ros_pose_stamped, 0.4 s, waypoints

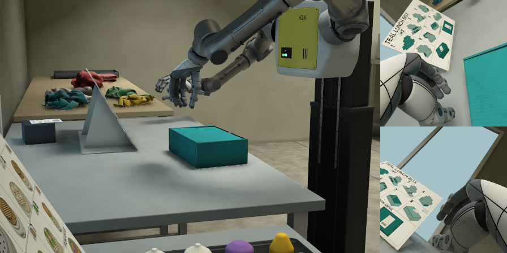R 397 -562 921, 85 4 -53, 53 9 85, 25, tips 15 30 134, 24 71 135, 6 72 136, -11 73 132. L 631 93 973, 1 0 -100, -24 97 0, 24, tips 15 -31 134, 24 -70 135, 7 -71 135, -12 -71 131. Base. Camera 1385 1470 1182, -48 -86 -18, -87 48 0
right_pose: {position: {x: 0.3967, y: -0.5620, z: 0.9215}, orientation: {x: 0.584, y: 0.651, z: 0.339, w: 0.346}}
right_gripper: {position: 0.0250}
right_thumb: {thumb_x: 0.0152, thumb_y: 0.0301, thumb_z: 0.1339}
right_index: {index_x: 0.0244, index_y: 0.0708, index_z: 0.1354}
right_middle: {middle_x: 0.0063, middle_y: 0.0718, middle_z: 0.1356}
right_ring: {ring_x: -0.0111, ring_y: 0.0726, ring_z: 0.1317}
left_pose: {position: {x: 0.6315, y: 0.0934, z: 0.9726}, orientation: {x: -0.121, y: 0.993, z: 0.000, w: 0.003}}
left_gripper: {position: 0.0237}
left_thumb: {thumb_x: 0.0152, thumb_y: -0.0306, thumb_z: 0.1344}
left_index: {index_x: 0.0244, index_y: -0.0704, index_z: 0.1353}
left_middle: {middle_x: 0.0070, middle_y: -0.0705, middle_z: 0.1353}
left_ring: {ring_x: -0.0117, ring_y: -0.0712, ring_z: 0.1309}
base: {forward: 0.0000, left: 0.0000, turn_left: 0.000}

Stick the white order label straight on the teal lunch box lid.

right_pose: {position: {x: 0.3964, y: -0.5625, z: 0.9213}, orientation: {x: 0.584, y: 0.651, z: 0.339, w: 0.346}}
right_gripper: {position: 0.0251}
right_thumb: {thumb_x: 0.0153, thumb_y: 0.0299, thumb_z: 0.1340}
right_index: {index_x: 0.0245, index_y: 0.0710, index_z: 0.1355}
right_middle: {middle_x: 0.0063, middle_y: 0.0723, middle_z: 0.1353}
right_ring: {ring_x: -0.0112, ring_y: 0.0734, ring_z: 0.1318}
left_pose: {position: {x: 0.6316, y: 0.0926, z: 0.9729}, orientation: {x: -0.121, y: 0.993, z: 0.000, w: 0.001}}
left_thumb: {thumb_x: 0.0150, thumb_y: -0.0302, thumb_z: 0.1346}
left_index: {index_x: 0.0244, index_y: -0.0703, index_z: 0.1353}
left_ring: {ring_x: -0.0117, ring_y: -0.0718, ring_z: 0.1310}
base: {forward: 0.0788, left: -0.0930, turn_left: 0.089}
